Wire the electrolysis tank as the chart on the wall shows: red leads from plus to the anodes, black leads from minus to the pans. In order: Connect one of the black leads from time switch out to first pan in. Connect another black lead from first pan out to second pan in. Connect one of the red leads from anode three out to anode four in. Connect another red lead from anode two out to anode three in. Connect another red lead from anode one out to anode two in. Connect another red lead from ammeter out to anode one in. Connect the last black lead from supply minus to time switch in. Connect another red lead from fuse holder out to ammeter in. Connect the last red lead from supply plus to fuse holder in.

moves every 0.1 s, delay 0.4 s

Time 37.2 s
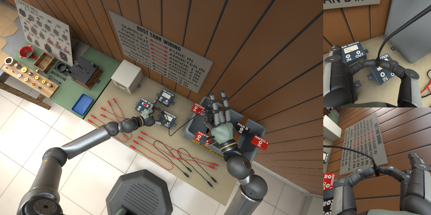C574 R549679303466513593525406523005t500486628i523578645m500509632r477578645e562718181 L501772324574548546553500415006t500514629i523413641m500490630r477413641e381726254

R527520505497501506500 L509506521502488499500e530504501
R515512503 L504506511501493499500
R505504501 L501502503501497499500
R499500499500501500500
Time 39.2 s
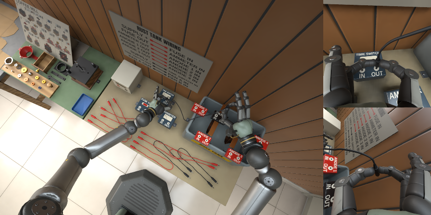C574 R570696308467516593540413529005t500486628i523578645m500509632r477578645e565716181 L506780345557546568577500436005t500513629i523413641m500491631r477413641e402731254

hold
L500500498501500499500
L500502498502500499500
L499506497
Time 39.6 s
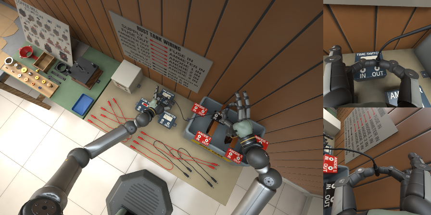C574 R570696308467516593540413529005t500486628i523578645m500509632r477578645e565716181 L506780345557546568577500436005t500513629i523413641m500491631r477413641e401731254

L499507498
L499505499
hold
hold
L498505498502500498500
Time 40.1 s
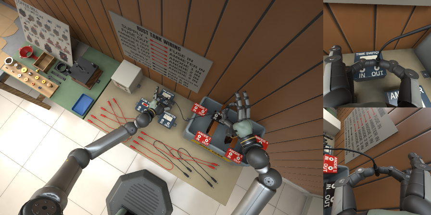C574 R570696308467516593540413529005t500486628i523578645m500509632r477578645e565716181 L506781345557544569577501436005t500513629i523413641m500491631r477413641e402732253

L497508497504500496500
L497511496503500497500
L497511497
L497513497
